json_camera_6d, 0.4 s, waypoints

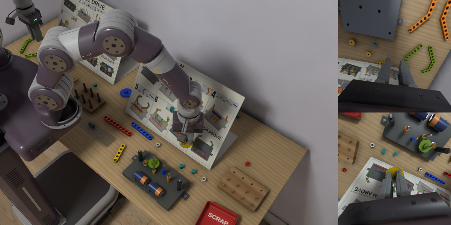R 59 91 1085, 0 63 78, -100 -5 4, 14. L -569 -327 1387, 0 64 77, -77 -49 40, 23. Base. Camera 1029, 0 -63 -78
{"right": {"position": [0.059, 0.091, 1.085], "rotation": [-0.066, 0.774, -0.630, -0.998, -0.053, 0.038], "gripper": 0.014}, "left": {"position": [-0.569, -0.327, 1.387], "rotation": [-0.634, 0.598, -0.491, -0.774, -0.489, 0.403], "gripper": 0.023}, "base": [0.000, 0.000, 0.000]}

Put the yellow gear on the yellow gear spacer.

{"right": {"position": [0.060, 0.092, 1.085], "rotation": [-0.066, 0.776, -0.628, -0.998, -0.056, 0.035], "gripper": 0.000}, "left": {"position": [-0.568, -0.326, 1.387], "rotation": [-0.638, 0.592, -0.493, -0.770, -0.498, 0.400], "gripper": 0.023}, "base": [-0.003, 0.044, 0.000]}
